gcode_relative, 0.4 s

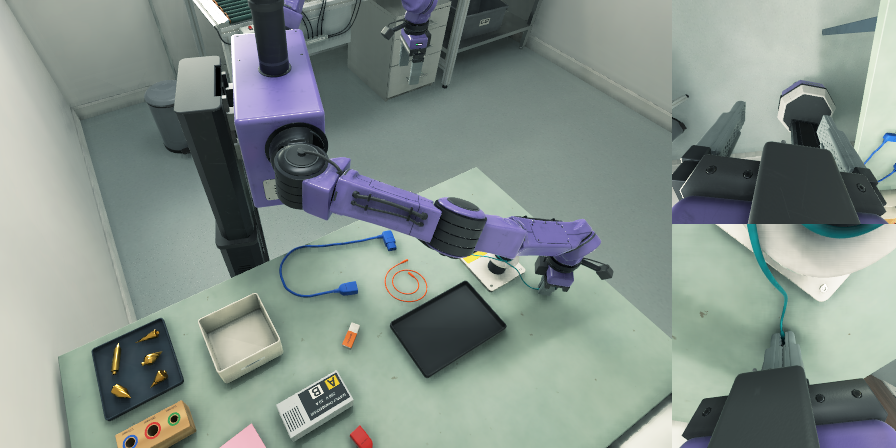R 648 -382 15, 9 -2 -100, 43 90 2, 5. L 455 281 249, 0 0 -100, 0 -100 0, 94. Base. Camera 36 -790 921, 11 61 -78, 98 -18 0

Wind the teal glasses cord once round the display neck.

T1 G91 G1 X0.0 Y0.0 Z0.0 A0.0 B0.0 C0.0 S0.0
